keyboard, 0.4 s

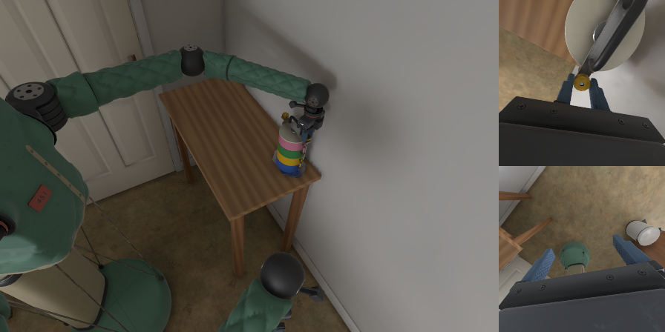R 76 804 204, 0 100 0, 6 0 -100, 110. L 253 876 865, 1 100 0, 72 -1 70, 29. Base. Camera 1129, 1 78 63, 100 -2 0

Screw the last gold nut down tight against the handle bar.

L> e45 x7
